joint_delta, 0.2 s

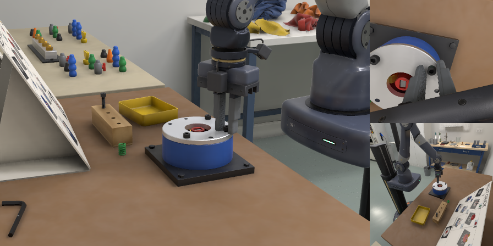R joints -8 27 108 0 44 167, 413 49 947, 0 0 -100, -35 94 0, 20. Torso joints 538. Base. Camera 1043 947 1329, -48 -81 -33, -86 51 0

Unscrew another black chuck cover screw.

R499499499500502500480 B500500500
